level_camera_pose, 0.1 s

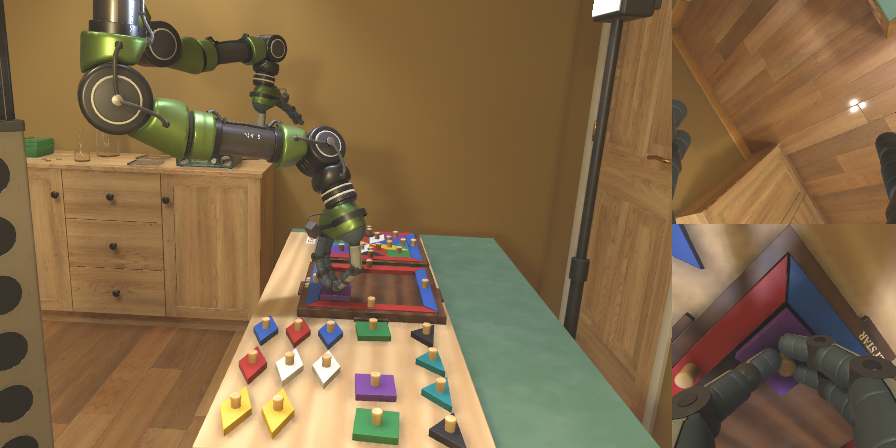R 13 365 984, -8 99 9, -77 -12 63, 2, tips 0 -10 145, 12 5 145, -12 12 147. L -153 171 1658, 33 88 34, -62 48 -63, 126, tips 0 75 145, 12 -74 147, -12 -74 147. Base. Camera 427, 1 25 97, 100 -4 0
R503591496492599509423488563002t500500500i500500500m500500500 L462543665533588534438548437126t500500500i500500500m500500500 B500500500

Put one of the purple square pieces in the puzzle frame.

R503593496492599510423488562000t500504498m500494498 L462543665534588534439548437126
